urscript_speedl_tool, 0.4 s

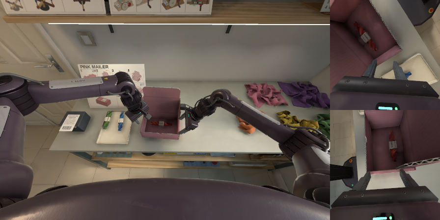R 94 621 334, -46 89 4, 8 0 100, 84. L -134 587 356, 5 99 11, -72 11 -69, 46. Base. Head 0 54. Camera 1561, 0 81 58, 100 0 0

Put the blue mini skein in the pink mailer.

speedl(in_tool([0.001, 0.000, 0.000, 0.00, 0.00, 0.00]), a=5) # right
rq_move(60) # right
speedl(in_tool([-0.174, 0.149, -0.006, -0.11, 0.10, 0.87]), a=5) # left
rq_move(148) # left
set_base([0.000, 0.000, 0.000])
set_head([0.00, 0.00])
